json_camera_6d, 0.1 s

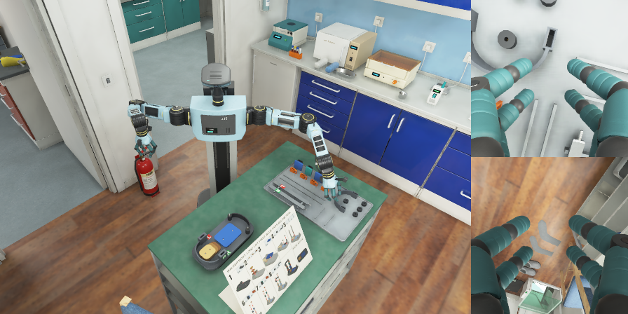R -496 -25 1730, 1 74 67, 97 17 -19, 37, tips 19 -26 131, 19 27 131, -19 27 131, -19 -27 131. L 513 202 1596, 36 81 46, -50 58 -64, 33, tips 18 25 131, 19 -25 131, -19 -25 131, -19 25 131. Base. Camera 1314, -1 -74 -67
{"right": {"position": [-0.496, -0.025, 1.730], "rotation": [0.256, -0.650, 0.715, 0.967, 0.168, -0.193], "gripper": 0.037, "thumb": [0.019, -0.026, 0.131], "index": [0.019, 0.027, 0.131], "middle": [-0.019, 0.027, 0.131], "ring": [-0.019, -0.027, 0.131]}, "left": {"position": [0.513, 0.202, 1.596], "rotation": [0.784, -0.003, -0.621, -0.503, 0.582, -0.639], "gripper": 0.033, "thumb": [0.018, 0.025, 0.131], "index": [0.019, -0.025, 0.131], "middle": [-0.019, -0.025, 0.131], "ring": [-0.019, 0.025, 0.131]}, "base": [0.000, 0.000, 0.000]}

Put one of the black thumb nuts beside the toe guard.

{"right": {"position": [-0.496, -0.025, 1.730], "rotation": [0.256, -0.651, 0.715, 0.967, 0.168, -0.194], "gripper": 0.037, "thumb": [0.019, -0.027, 0.131], "index": [0.019, 0.027, 0.131], "middle": [-0.019, 0.027, 0.131], "ring": [-0.019, -0.027, 0.131]}, "left": {"position": [0.581, 0.197, 1.612], "rotation": [0.770, -0.069, -0.634, -0.481, 0.591, -0.648], "gripper": 0.033, "thumb": [0.018, 0.025, 0.131], "index": [0.019, -0.025, 0.131], "middle": [-0.019, -0.025, 0.131], "ring": [-0.019, 0.025, 0.131]}, "base": [0.000, 0.000, 0.000]}
